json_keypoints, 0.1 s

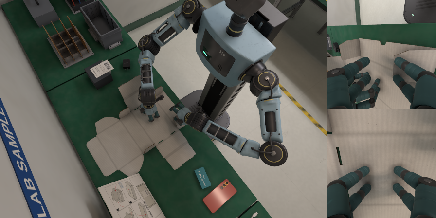R 456 -34 18, 0 0 -100, -4 100 0, 42, tips 19 -29 131, 19 29 131, -19 29 131, -19 -28 131. L 342 54 67, 2 -66 -75, -3 75 -66, 42, tips 19 30 131, 19 -28 131, -19 -28 131, -19 30 131. Base. Camera 663 366 1102, -24 -32 -91, -83 56 2
{"right": {"points": [455.8, -34.3, 137.7, 456.9, -65.2, 17.7, 454.3, -3.7, 17.6], "thumb": [18.6, -28.6, 131.3], "index": [18.6, 29.2, 131.2], "middle": [-18.6, 29.4, 131.2], "ring": [-18.6, -27.8, 131.0]}, "left": {"points": [339.6, 133.1, 157.7, 341.2, 78.0, 46.6, 343.1, 30.9, 87.5], "thumb": [18.6, 30.2, 131.4], "index": [18.6, -28.4, 131.0], "middle": [-18.6, -28.2, 130.9], "ring": [-18.6, 29.9, 131.3]}, "base": [0.0, 0.0, 0.000]}

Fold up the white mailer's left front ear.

{"right": {"points": [456.0, -35.8, 128.0, 456.9, -69.3, 8.1, 454.4, -3.0, 7.9], "thumb": [18.5, -30.3, 131.9], "index": [18.6, 32.3, 132.2], "middle": [-18.6, 26.7, 131.3], "ring": [-18.6, -28.6, 131.1]}, "left": {"points": [340.3, 126.0, 137.2, 342.5, 69.8, 26.4, 344.2, 22.1, 69.2], "thumb": [18.6, 31.1, 131.5], "index": [18.6, -28.7, 130.9], "middle": [-18.6, -27.7, 131.0], "ring": [-18.6, 29.5, 131.1]}}
